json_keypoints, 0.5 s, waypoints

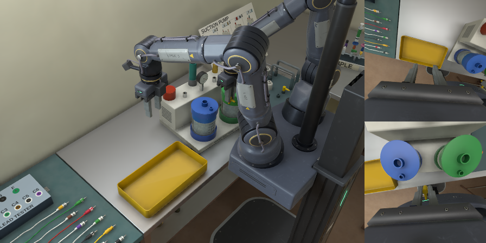R 286 43 219, 0 0 -100, -7 -100 0, 13. L 350 377 324, -1 0 -100, 17 -99 0, 39. Base. Camera -383 999 1121, 52 -54 -66, -72 -70 0
{"right": {"points": [285.8, 43.7, 339.2, 287.0, 59.8, 219.2, 284.5, 26.6, 219.3]}, "left": {"points": [350.8, 377.6, 443.7, 355.1, 348.5, 323.7, 345.1, 406.2, 323.7]}, "base": [0.0, 0.0, 0.000]}

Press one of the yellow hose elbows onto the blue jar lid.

{"right": {"points": [322.4, 104.9, 350.0, 323.4, 115.1, 230.1, 321.3, 94.7, 230.0]}, "left": {"points": [351.1, 377.8, 443.5, 355.4, 348.7, 323.5, 345.4, 406.4, 323.5]}}
